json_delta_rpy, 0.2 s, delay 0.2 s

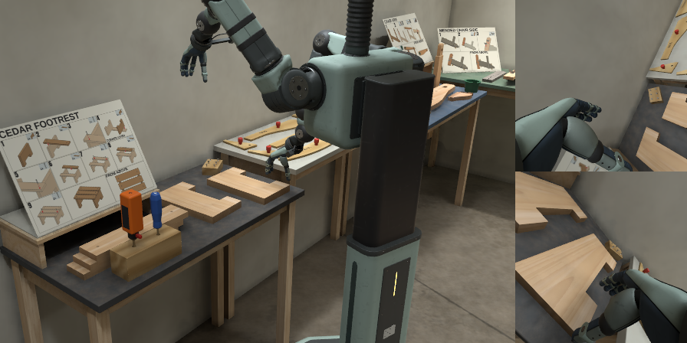R 439 -48 64, 1 0 -100, 96 29 1, 76, tips 13 -5 105, 18 83 106, 3 84 105, -10 84 102. L 517 221 429, 0 0 -100, -100 0 0, 81, tips 13 10 103, 18 -89 104, 3 -89 105, -11 -90 102. Base. Camera -1019 1074 832, 75 -53 -38, -57 -82 2

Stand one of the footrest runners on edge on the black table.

{"right": {"position": {"x": -0.6, "y": -0.1, "z": 0.1}}, "left": {"position": {"x": -0.1, "y": 0.4, "z": 0.0}}}
